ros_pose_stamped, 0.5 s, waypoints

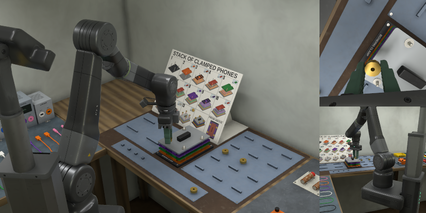R 454 -246 102, 0 0 -100, 100 -5 0, 25. Camera -1004 -496 1038, 87 16 -47, 15 -99 -7
pose: {position: {x: 0.4541, y: -0.2461, z: 0.1022}, orientation: {x: -0.725, y: -0.688, z: 0.001, w: 0.002}}
gripper: {position: 0.0246}

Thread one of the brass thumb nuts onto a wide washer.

pose: {position: {x: 0.5229, y: -0.2250, z: 0.0941}, orientation: {x: -0.321, y: -0.947, z: 0.000, w: 0.001}}
gripper: {position: 0.0158}
